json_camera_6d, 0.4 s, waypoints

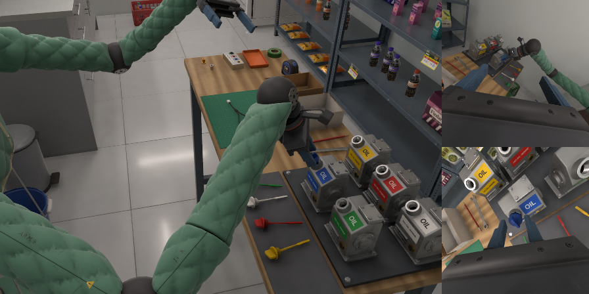R 222 19 995, 49 61 63, -14 76 -63, 38. L 37 -329 1088, 46 75 -47, -77 8 -63, 110. Camera 1630, 0 -79 -62
{"right": {"position": [0.222, 0.019, 0.995], "rotation": [0.862, -0.215, -0.458, -0.143, 0.765, -0.628], "gripper": 0.038}, "left": {"position": [0.037, -0.329, 1.088], "rotation": [0.439, -0.654, -0.616, -0.772, 0.077, -0.632], "gripper": 0.110}}

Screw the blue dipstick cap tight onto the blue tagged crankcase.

{"right": {"position": [0.222, 0.019, 0.993], "rotation": [0.633, -0.741, 0.224, 0.602, 0.290, -0.744], "gripper": 0.038}, "left": {"position": [0.037, -0.329, 1.088], "rotation": [0.438, -0.654, -0.616, -0.772, 0.078, -0.631], "gripper": 0.110}}
